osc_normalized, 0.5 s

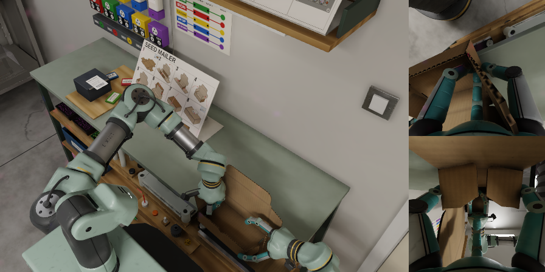R 465 -62 63, -2 90 -44, -87 20 45, 109, tips 0 -67 147, 66 44 145, -35 20 145. L 458 105 30, 1 0 -100, -9 100 0, 6, tips 0 18 145, 8 -2 146, -6 -2 146. Base. Camera -66 -347 1106, 51 47 -72, 68 -73 0

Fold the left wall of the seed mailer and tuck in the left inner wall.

[0.000, 0.000, 0.000, 0.000, 0.000, 0.000, -0.44, 0.000, -0.061, 0.000, 0.081, 0.063, -0.007, -0.082, 0.046, 0.017, -0.003, 0.028, 0.140, -0.178, -0.004, -0.179, 0.36, 0.000, 0.116, 0.005, 0.095, -0.063, 0.005, -0.115, -0.072, 0.001, 0.000, 0.000, 0.000]
